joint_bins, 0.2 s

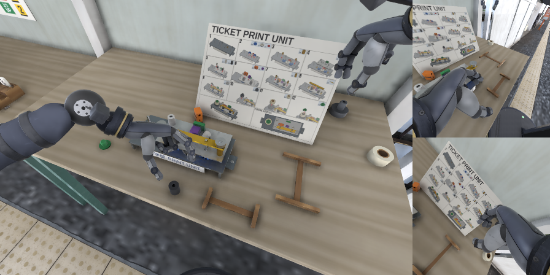R joints 115 69 -86 121 81 -89 56, 485 -296 1136, 0 0 -100, 100 -9 0, 36, tips 15 21 125, 23 72 125, 6 73 125, -10 40 66, -21 39 59. L joints 59 56 -65 117 112 -56 6, 390 67 967, -53 -39 -75, -58 81 -1, 71, tips 15 -5 125, 24 -91 125, 6 -91 125, -10 -41 66, -21 -39 60. Torso joints 667. Base. Head 0 50. Camera 138 -11 1375, 64 1 -77, 0 -100 -1

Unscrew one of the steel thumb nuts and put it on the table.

128 128 128 129 128 128 129 97 128 128 128 128 128 128 128 128 128 128 128 128 128 128 128 139 112 128 118 128 107 114 126 128 119 128 128 135 128 128 134 128 128 128 128 128 128 128 128 128 128 128 128 128
